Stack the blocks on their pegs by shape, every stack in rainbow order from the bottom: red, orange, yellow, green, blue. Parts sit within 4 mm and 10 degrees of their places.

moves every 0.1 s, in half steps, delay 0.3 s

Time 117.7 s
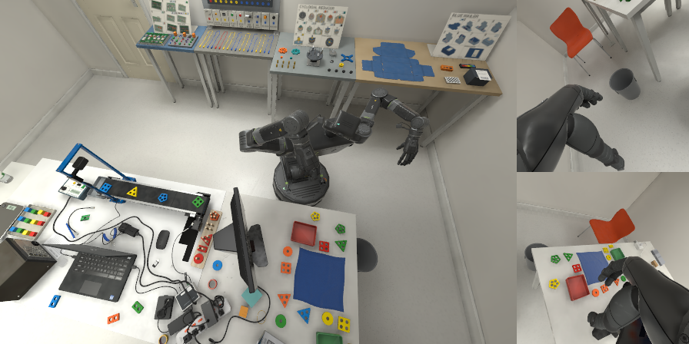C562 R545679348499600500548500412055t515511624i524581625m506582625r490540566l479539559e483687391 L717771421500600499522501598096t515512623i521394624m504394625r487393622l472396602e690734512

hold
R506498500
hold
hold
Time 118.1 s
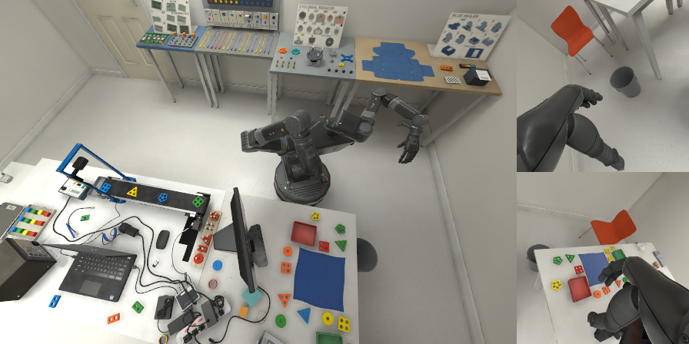C562 R545679348500600500548500412055t515511624i524581625m506582625r490540566l479539559e484687391 L717771422500600500522500598096t515512623i521394624m504394625r487393622l472396602e691734513

hold
R497502497i500501500
R495520485500496500500t500495500i500505500m500505500
R491542469500492500500
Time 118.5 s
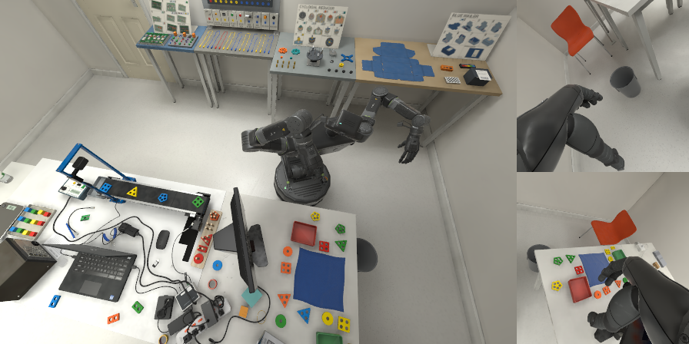C562 R545679348500600500548500412055t515511624i524581625m506582625r490540566l479539559e484686391 L717771422500600499522500598096t515512623i521394624m504394625r487393622l472396602e691734513

R484564451500488500500
R483580438500482500500
R483588433501478498500
R482588435501476498500
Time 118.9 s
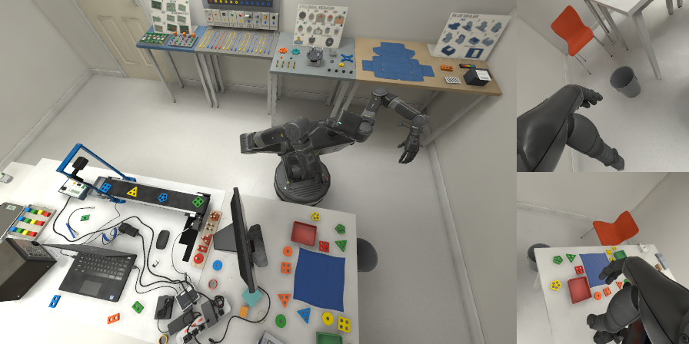C562 R543690340500600500554500416064t515507624i524586625m506586625r490540566l479539559e480692389 L717771422500600499522501598096t515512623i521394624m504394625r487393622l472396602e691734513

R481588437498474499500
R482590435498472499500
R482590435500470500500e488550476
R484588436500468500500e493546474
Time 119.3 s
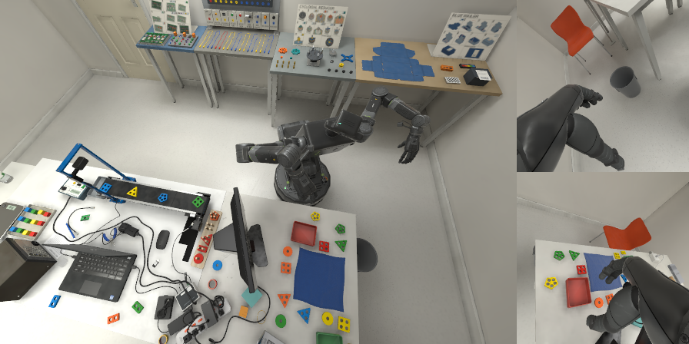C562 R540707328500600500567500426065t515507624i524586625m506586625r490540566l479539559e475704384 L717771422500600499522500598096t515512623i521394624m504394625r487393622l472396602e691734513

R484588436498468499500
R484588436498470499500
R484590436500470500500
R483588438500470500500
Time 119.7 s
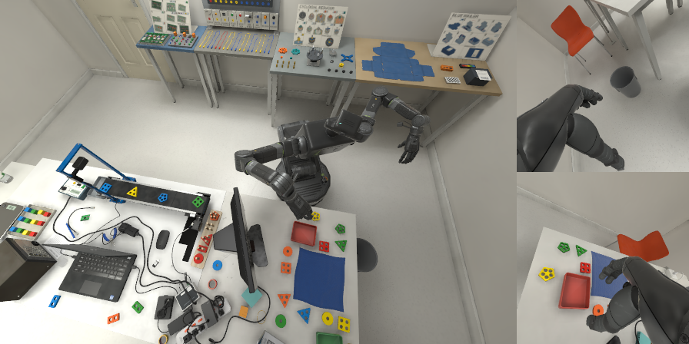C562 R537726314500600500583500444065t515507624i524586625m506586625r490540566l479539559e473713379 L717771422500600499522500598096t515512623i521394624m504394625r487393622l472396602e691734513

R483588438498470499500
R483588438498472499500
R483588438498474499500
R485588439498476499500
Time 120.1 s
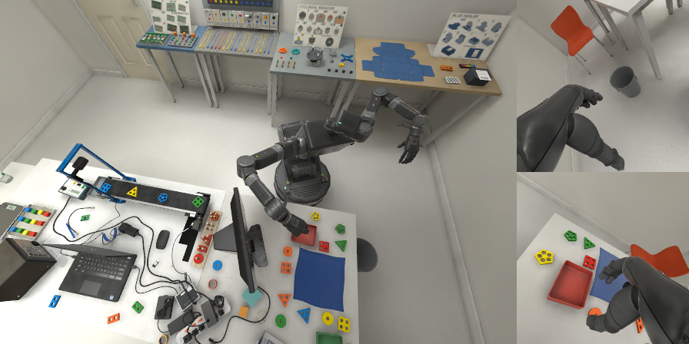C562 R533746300500600501593500464065t515507624i524586625m506586625r490540566l479539559e476717372 L717771422500600500522500598096t515512623i521394624m504394625r487393622l472396602e691734513

R485584443497480501500
R487574450497484501500
R489556462498488499500
R493538474500492500500
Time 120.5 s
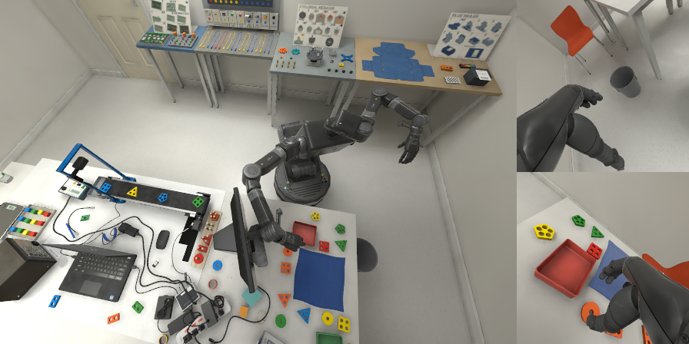C562 R529767285500600500598500482065t515507624i524586625m506586625r490540566l479539559e484722361 L717771421500600500522500598096t515512623i521394624m504394625r487393622l472396602e691734513

R496518488
hold
hold
hold
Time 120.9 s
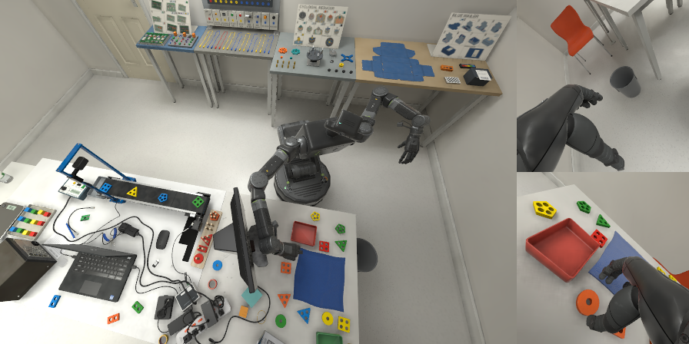C562 R528775280500600501599500487065t515507624i524586625m506586625r490540566l479539559e490726355 L717771421500600500522500598096t515512623i521394624m504394625r487393622l472396602e691734513

hold
hold
hold
R499496502
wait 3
R499512502
